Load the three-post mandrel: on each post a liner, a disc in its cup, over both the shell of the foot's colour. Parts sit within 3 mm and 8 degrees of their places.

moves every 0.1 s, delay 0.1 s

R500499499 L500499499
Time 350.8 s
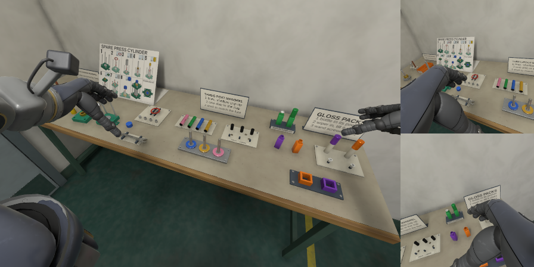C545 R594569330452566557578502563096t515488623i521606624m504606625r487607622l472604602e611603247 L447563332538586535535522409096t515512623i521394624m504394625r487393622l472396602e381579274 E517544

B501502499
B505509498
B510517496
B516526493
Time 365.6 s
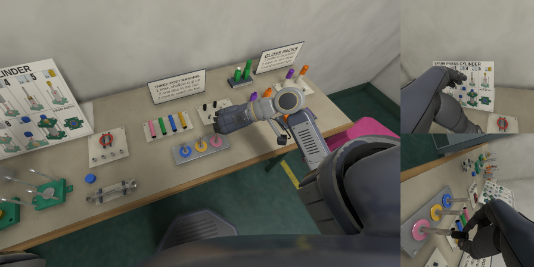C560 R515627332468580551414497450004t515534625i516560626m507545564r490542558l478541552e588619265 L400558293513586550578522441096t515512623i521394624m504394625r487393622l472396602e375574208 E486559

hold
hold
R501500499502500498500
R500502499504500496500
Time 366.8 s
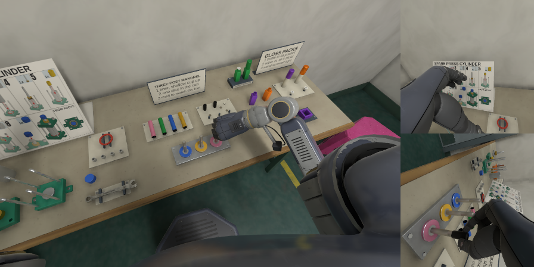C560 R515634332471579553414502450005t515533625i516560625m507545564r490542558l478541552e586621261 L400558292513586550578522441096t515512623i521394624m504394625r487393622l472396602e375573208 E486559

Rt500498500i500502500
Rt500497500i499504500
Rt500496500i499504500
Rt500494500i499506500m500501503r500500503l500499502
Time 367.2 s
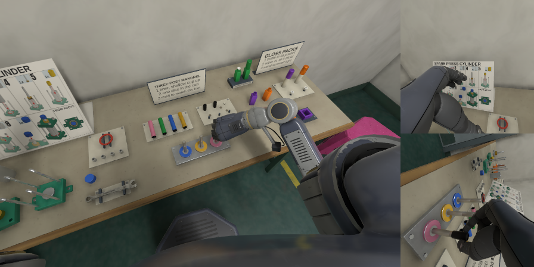C560 R515634332471579553414502450010t515529625i515564625m507545564r490542558l478541552e586621261 L400558292513586550578522441096t515512623i521394624m504394625r487393622l472396602e375573208 E486559

R501499500m500499507r500500504l501497503
R500491506i500503500m500499505r500499503l501498504
R499481514r500500502
R499484526m500500502r500500502l500500502
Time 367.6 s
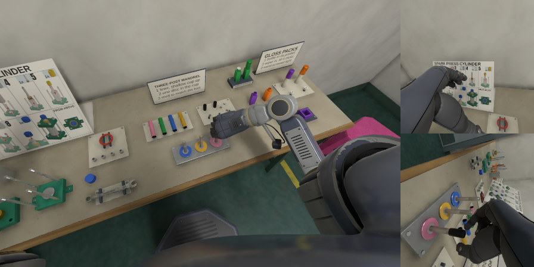C560 R514629337471580553414502450016t515525625i515568625m507544569r490541562l479539556e588619267 L400558293513586550578522441096t515512623i521394624m504394625r487393622l472396602e375573208 E486559

R501494538r500500502l500500502
R503502544500500501500r500500502e506484538
R503506545m499500502r500500502l500500502e503484535
R503510544500500501500m499500502r500500502
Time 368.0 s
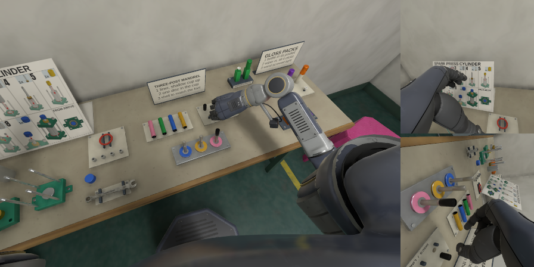C560 R515630354470580552414501449016t515525625i515568625m507544571r490541564l478539558e590612283 L400558292513586550578522441096t515512623i521394624m504394625r487393622l472396602e375573208 E486559

R503515542l500500502
R503519540m500500502r500499501
R503520538r500499501
R503520530
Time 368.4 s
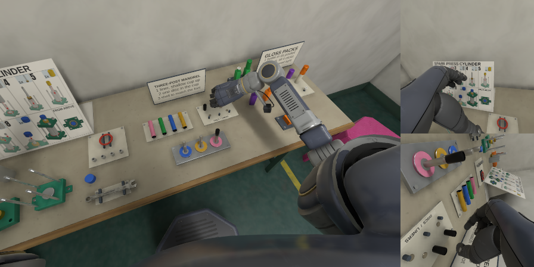C560 R516638373470580552414500449016t515525625i515568626m506544574r490540566l478539560e586608296 L400558292513586550578522441096t515512623i521394624m504394625r487393622l472396602e375573208 E486559

R502518520500501500500
R502511510
hold
hold
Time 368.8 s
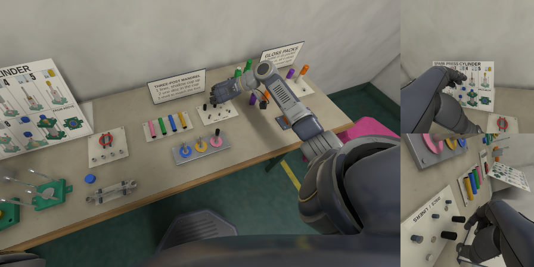C560 R516643379470580552414500450016t515525625i515568626m506544574r490540566l478539560e583607299 L400558292513586550578522441096t515512623i521394624m504394625r487393622l472396602e375573208 E486559

hold
R499507501
R499514503t500506500i500495500e497500503
R499515502t500507500e497500502
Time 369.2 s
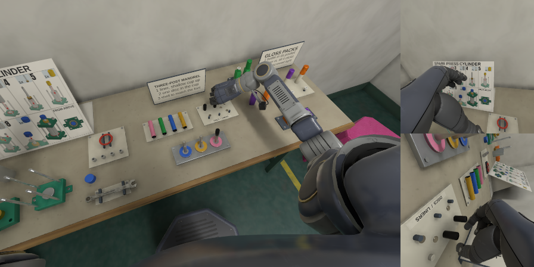C560 R516647379470580552414500450015t515526625i515568626m506544574r490540566l478539560e583608299 L400558292513586550578522441096t515512623i521394624m504394625r487393622l472396602e375573208 E486559

R500512500i500494500
R500508499500499501500t500506500i500494500
R500504499t500506500i500494500
R500502499500500500500t500506500i501494500
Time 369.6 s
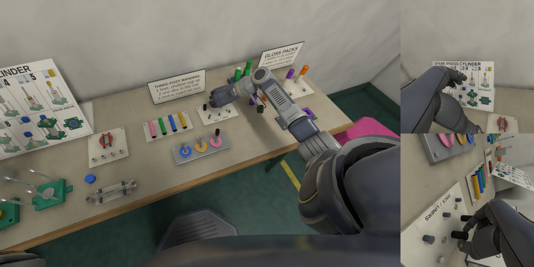C560 R516651380469580552414500449004t514533625i515561626m506544574r490540566l478539560e581609299 L400558292513586550578522441096t515512623i521394624m504394625r487393622l472396602e375573208 E486559

Rt501504498i501496498l501500499
Rt502508497i502492497m500500497r500500497l501500497
Ri501492497
R501497499t501510498i501491498m500500497r500500497
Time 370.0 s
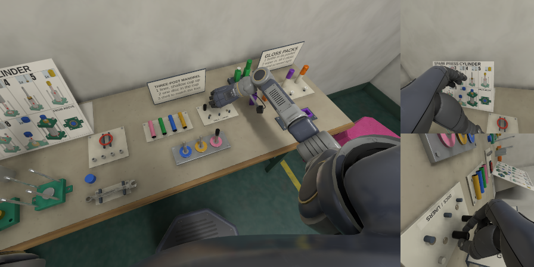C560 R516651380469580552414500449003t515534625i516560625m506544572r490540564l479539558e581609299 L400558292513586550578522441096t515512623i521394624m504394625r487393622l472396602e375573208 E486559

R500488497m500500497r500500497l501500497
R499477494
R495472481t501509497m500500497r500500497
R491472467m500500497r500500497l500501498e512505483
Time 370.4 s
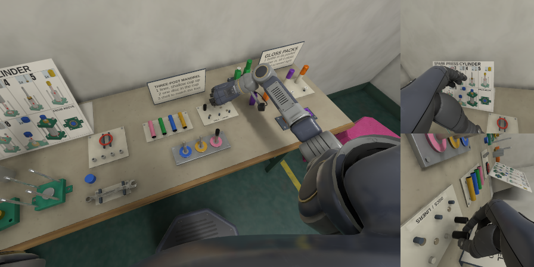C560 R515643376469580552414500449003t515534625i516560626m506544569r491540561l480539555e584608297 L400558292513586550578522441096t515512623i521394624m504394625r487393622l472396602e375573208 E486559

R489473460499500501500e511507480
R488474459m500500497r499501498e508507481
R488476458e506507481
R487478458500500501500m500500498l500501499e504507481
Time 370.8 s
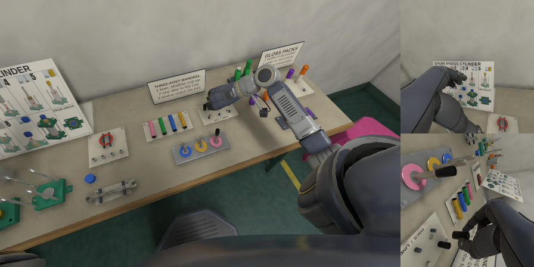C560 R509631358469580552414499449003t515534625i516560626m506544566r490540559l479540553e588612288 L400558292513586550578522441096t515512623i521394624m504394625r487393622l472396602e375573208 E486559

R487481456
R487484455499500501500r500502499l500501499
R487489454
R487495456
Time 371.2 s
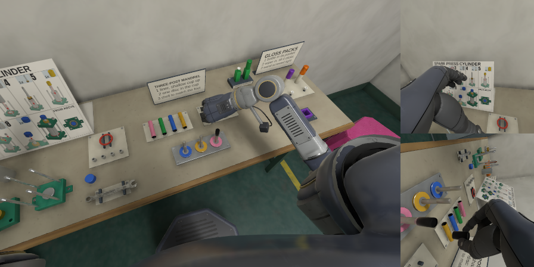C560 R503624336468580551414498450003t515534625i516560626m506544565r490542558l478541552e587617278 L400558292513586550578522441096t515512623i521394624m504394625r487393622l472396602e375574208 E486559

R490502464e494511477
R493508474499499501500
R497506487
R499502496
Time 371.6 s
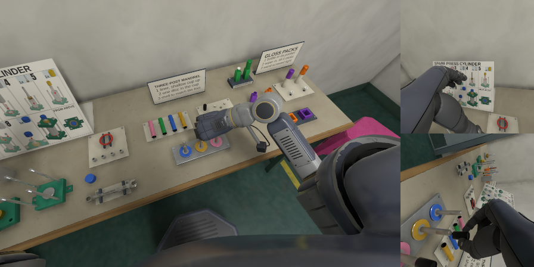C560 R500626327467580551414497449003t515534625i516560626m506544565r490542557l478541552e585621269 L400558293513586550578522441096t515512623i521394624m504394625r487393622l472396602e375573208 E486559

hold
hold
R502501500498500501500
R503503500497500502500
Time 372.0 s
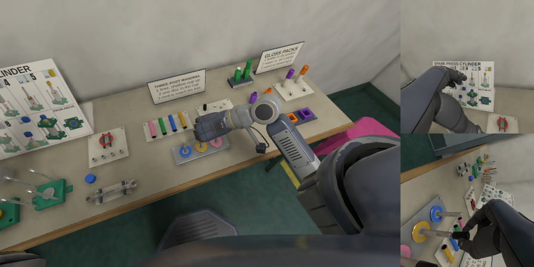C560 R500627327466580549414495449003t515534625i516560626m506544565r490542557l478541552e584621269 L400558292513586550578522441096t515512623i521394624m504394625r487393622l472396602e375573208 E486559

R502505500
R501506499
R501509499
R501512499
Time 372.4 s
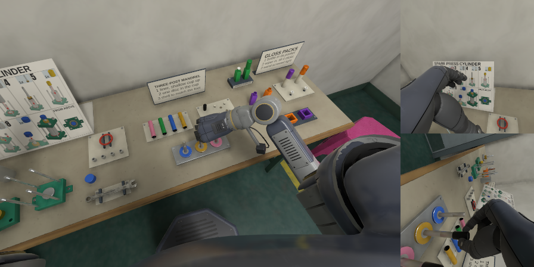C560 R500631327466581548414494449003t515534625i516560626m506544565r490542557l478541552e584622267 L400558292513586550578522441096t515512623i521394624m504394625r487393622l472396602e375573208 E486559

R501512499
R501509499t500506498i501493498
R501506499t500502499i500498499
R501504499t500499500i500501500
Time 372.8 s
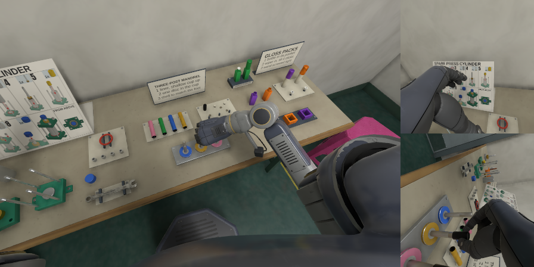C560 R500634327466581548414494449004t515534625i516560626m506544565r490542557l478541552e583623264 L400558292513586550578522441096t515512623i521394624m504394625r487393622l472396602e375573208 E486559

Rt500498500i500502500
Rt500497500i500503500
Rt500496500i499504500
Rt500493500i499507500m500499503r500498503l500498502
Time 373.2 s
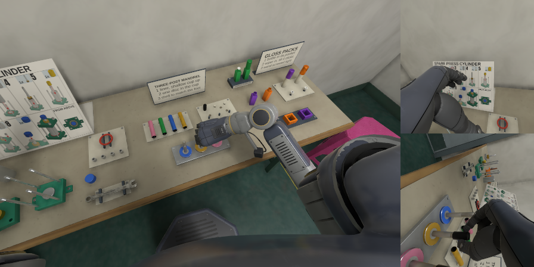C560 R500635327466581548414494449008t515531625i515563626m506544565r490542557l478541552e583623263 L400558292513586550578522441096t515512623i521394624m504394625r487393622l472396602e375573208 E486559

R500499500t500495500i499505500m500498504r500497504l501498503
R500491506m500499507r500499506l501498504
R500481514r500500505l500499505
R501484527m500501504l500500504
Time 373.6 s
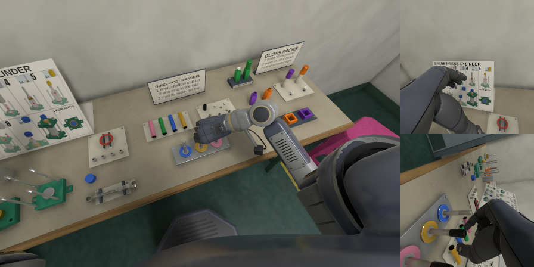C560 R500631330466581548414494449015t515526625i515569626m506543571r490540563l479539557e583622270 L400558293513586550578522441096t515512623i521394624m504394625r487393622l472396602e375573208 E486559

R503494539501500499500m500500502r500500502
R505501545502500499500m500500502r500500502
R506505546502500499500m500501502
R507510544502501499500e501485529
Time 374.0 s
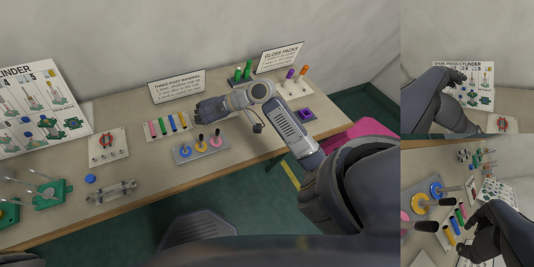C560 R501631349467581549414496449015t515526625i515569626m507543573r490540566l479539559e585615285 L400558292513586550578522441096t515512623i521394624m504394625r487393622l472396602e375573208 E486559

R507514543502501499500
R506518542502500499500
R505520539502500499500
R505520531502500499500
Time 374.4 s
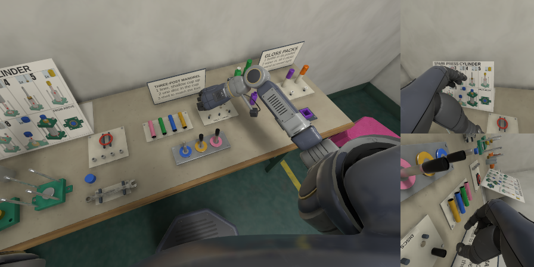C560 R504638368469580551414499449016t515526625i515569626m507544574r490540566l479539559e582610296 L400558292513586550578522441096t515512623i521394624m504394625r487393622l472396602e375573208 E486559

R504518521
R502511510
hold
hold
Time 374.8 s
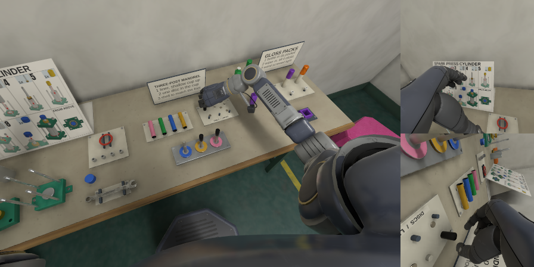C560 R505644374469580552414499449016t515526625i515569626m507544574r490540566l479539559e580610299 L400558292513586550578522441096t515512623i521394624m504394625r487393622l472396602e375573208 E486559

hold
R500507501
R499515503t500505500i501493500
R499516502t500506500i501492500
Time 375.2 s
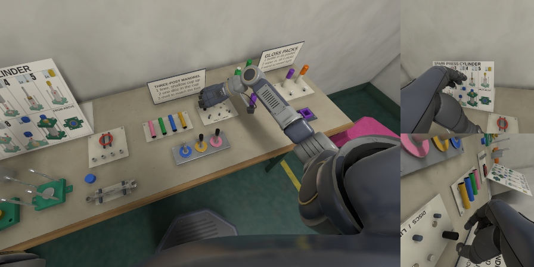C560 R504647375469580552414500449014t515526625i515568626m507544574r490540566l479539559e579610299 L400558292513586550578522441096t515512623i521394624m504394625r487393622l472396602e375573208 E486559

R500512500i501492500
R501507500t500505500i501492500e500499501
R501504500t500505500i501492500
Rt500501500i500496499
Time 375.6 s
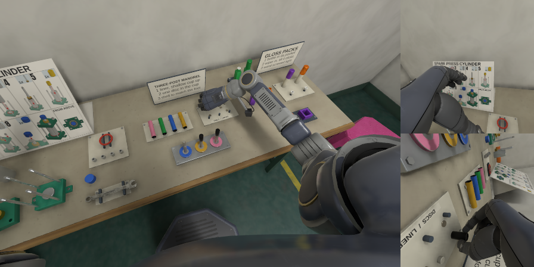C560 R504651376469580552414500449005t515532625i516559627m507544574r490540566l479539559e578611299 L400558292513586550578522441096t515512623i521394624m504394625r487393622l472396602e375573208 E486559

Rt501505498i501493497m500500499r500500499
Rt501508497i501491496m500500497r500500497l500500497
Rt501509497i501492497l501500497
R500498499t501510498i501491498m500500497r500500497
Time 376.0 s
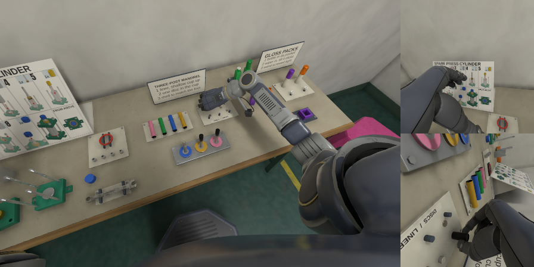C560 R504651375469580552414500449004t515532624i516558626m507544572r490540564l479539557e578611299 L400558292513586550578522441096t515512623i521394624m504394625r487393622l472396602e375573208 E486559

R500488497t501509498m500500497r500500497l501501498
R499477492m500500497l500500498
R494472479m500500497r500500497l500500498
R488472466m500500497r500500497l500500498
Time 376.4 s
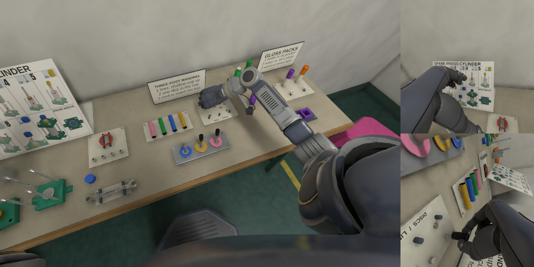C560 R502641369469580552414500449004t515532625i516558627m507544568r490540560l479539554e580611297 L400558292513586550578522441096t515512623i521394624m504394625r487393622l472396602e375573208 E486559

R486473460e509505486
R486474458m500500497r500501498l500501499e508504487
R485476457499500501500e504506487
R485478457e501506488
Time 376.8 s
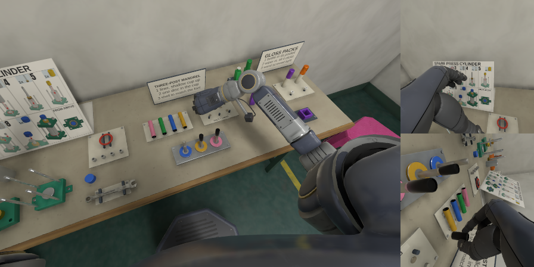C560 R496631353469580552414499449004t515532625i516558627m507544565r490541558l479540553e584613291 L400558292513586550578522441096t515512623i521394624m504394625r487393622l472396602e375573208 E486559

R484482455r499501499l500501499e499507487
R484485454e497508487
R484489453499500501500e495510486
R485494455
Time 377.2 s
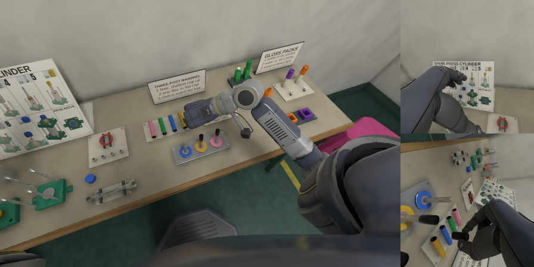C560 R489625333468580551414498450004t515532625i516558627m507544565r490542557l478541552e582617285 L400558292513586550578522441096t515512623i521394624m504394625r487393622l472396602e375573208 E486559

R488502464
R491508474
R495506486
R499502495
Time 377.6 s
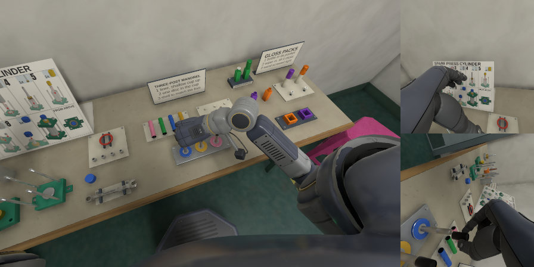C560 R484626321468580551414498450004t515532625i516558627m507544565r490542557l478541552e580621278 L400558292513586550578522441096t515512623i521394624m504394625r487393622l472396602e375573208 E486559

hold
R502500500500500501500
hold
R501499499
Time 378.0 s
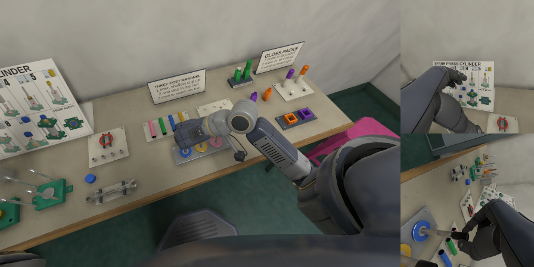C560 R485627321468580551414497450004t515532625i516558627m507544565r490542557l478541552e580622277 L400558292513586550578522441096t515512623i521394624m504394625r487393622l472396602e375573208 E486559

hold
R500501499500500499500
R500502499501500498500
R500504499
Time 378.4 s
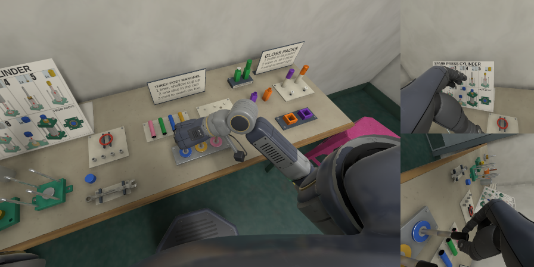C560 R484627321469580551414499450004t515532625i516558627m507544565r490542557l478541552e580622278 L400558292513586550578522441096t515512623i521394624m504394625r487393622l472396602e375573208 E486559

R500506499
R501510499
R501512499
R501511499
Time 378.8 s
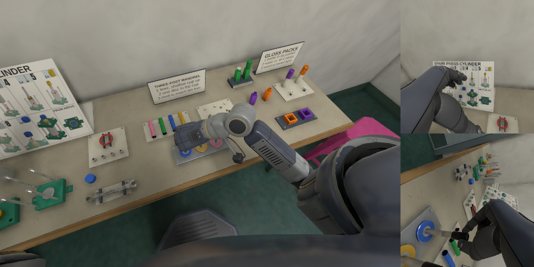C560 R484632321469580552414499450004t515532625i516558627m507544565r490542557l478541552e580622274 L400558292513586550578522441096t515512623i521394624m504394625r487393622l472396602e375573208 E486559

R501509499t500506499i501493498r500501500
R501506499t500502499i500498499r500501500
R501503499t500499500i500501500r500499500
R501502499t501498500i500502500r500499500
